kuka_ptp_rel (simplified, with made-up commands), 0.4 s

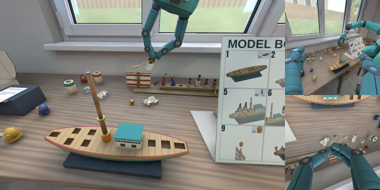R joints 96 73 -81 119 88 -65 7, 461 -165 229, 26 19 -95, 43 86 29, 0, tips 0 -9 146, 12 6 147, -12 9 147. L joints 7 45 63 123 -51 90 -116, 278 354 432, 50 -86 -11, -86 -51 0, 126, tips 0 75 145, 12 -74 147, -12 -74 147. Torso joints 477. Base. Head -20 33. Camera 192 -31 290, 79 -29 -55, -34 -94 0

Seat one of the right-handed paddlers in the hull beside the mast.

R: PTP_REL {A1 6.59, A2 -8.26, A3 3.40, A4 10.64, A5 -5.98, A6 -3.48, A7 50.63}
L: PTP_REL {A1 0.05, A2 0.10, A3 0.19, A4 0.02, A5 0.14, A6 -0.04, A7 0.06}
